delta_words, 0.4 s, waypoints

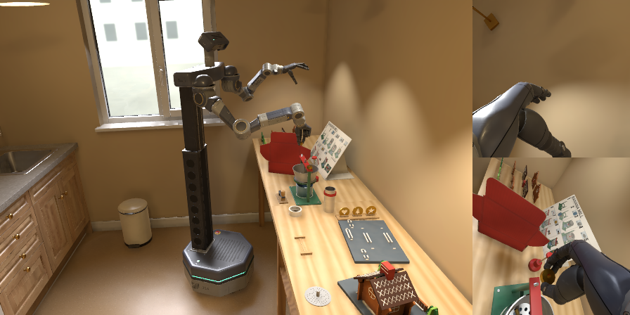R 343 646 1844, 0 100 0, 50 0 87, 21, tips 15 26 124, 24 62 126, 6 63 125, -10 43 56, -22 41 51. L 428 345 2333, 76 64 -3, -64 76 3, 96, tips 15 12 123, 21 -106 124, 4 -106 125, -13 -107 122, -28 -104 102. Base. Camera 942, -1 37 93, 100 4 0

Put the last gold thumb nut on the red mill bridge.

R left 1 near 1 close 14t501514497i499492498m501494498r500500499l501499501 L up 1 near 1 tipaway 0 B504515492
